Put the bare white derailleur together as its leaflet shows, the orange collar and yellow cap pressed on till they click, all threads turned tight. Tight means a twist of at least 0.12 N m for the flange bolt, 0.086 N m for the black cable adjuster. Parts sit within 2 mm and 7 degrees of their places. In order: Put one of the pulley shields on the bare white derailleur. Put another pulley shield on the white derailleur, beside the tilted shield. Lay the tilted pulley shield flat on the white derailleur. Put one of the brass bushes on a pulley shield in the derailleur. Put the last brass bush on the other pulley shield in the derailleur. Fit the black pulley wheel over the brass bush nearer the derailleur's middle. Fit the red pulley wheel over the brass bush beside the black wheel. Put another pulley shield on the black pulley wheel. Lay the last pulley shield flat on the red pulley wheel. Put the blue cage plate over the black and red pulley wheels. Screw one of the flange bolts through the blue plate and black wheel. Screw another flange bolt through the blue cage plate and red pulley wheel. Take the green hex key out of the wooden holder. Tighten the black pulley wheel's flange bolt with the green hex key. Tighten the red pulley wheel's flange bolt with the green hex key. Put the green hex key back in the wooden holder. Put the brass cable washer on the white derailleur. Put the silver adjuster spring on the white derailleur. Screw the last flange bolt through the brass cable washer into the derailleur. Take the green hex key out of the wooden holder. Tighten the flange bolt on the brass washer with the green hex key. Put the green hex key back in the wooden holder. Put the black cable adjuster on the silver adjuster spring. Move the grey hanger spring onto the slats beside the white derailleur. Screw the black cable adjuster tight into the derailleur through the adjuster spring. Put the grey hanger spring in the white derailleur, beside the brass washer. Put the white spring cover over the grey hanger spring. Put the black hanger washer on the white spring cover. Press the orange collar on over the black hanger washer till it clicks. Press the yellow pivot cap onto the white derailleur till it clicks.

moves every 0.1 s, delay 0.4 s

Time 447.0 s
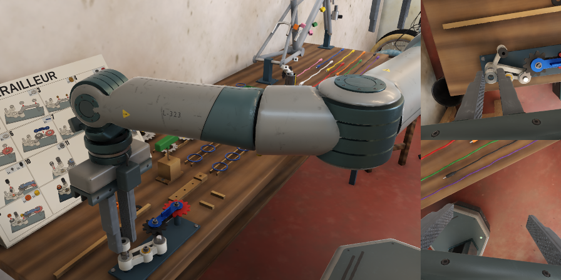C527 R666578632500600500593500537128e743546631 L462616383500600500556500583022e544548363

L501507500
L501507500
L501505500
hold
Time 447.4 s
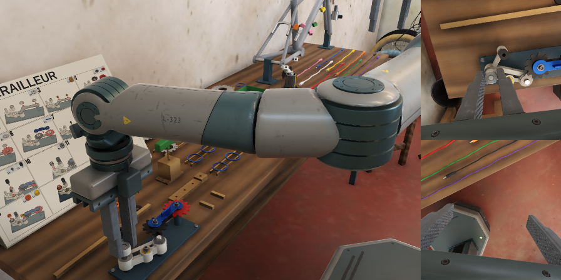C527 R666578632500600500593500537128e743546631 L462619383500600500556500583022e544548363

hold
hold
hold
L501499500500500500510
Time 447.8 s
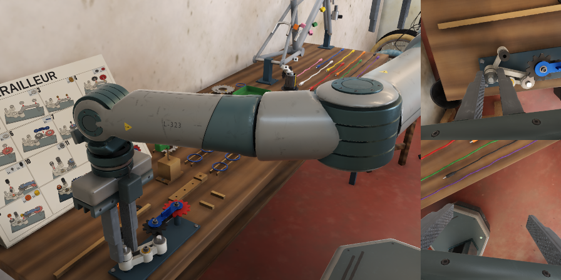C527 R666578632500600500593500537128e743546631 L462622383500600500556500583022e544549363

L501499500500500500506
hold
hold
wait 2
L501497499
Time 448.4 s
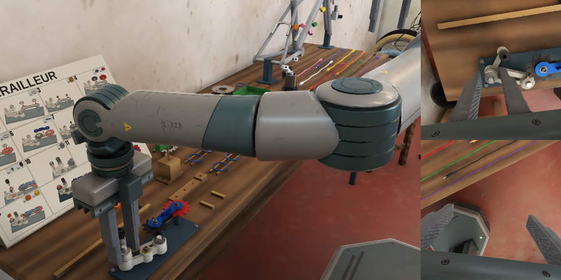C527 R666578632500600500593500537128e743546631 L462622384500600500556500583028e544549363

L501489499
L501480501
L500475511
L499476525
L498483542
L498491556500501500505
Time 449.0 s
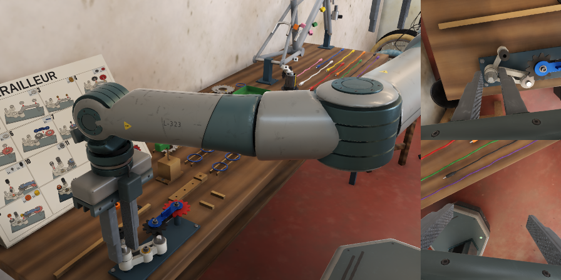C527 R666578632500600500593500537128e743546631 L462620383500600500556500583028e544549363

L497499565e478502523
L497506569e477503526
L498513568e475503529
L498518566e477508530
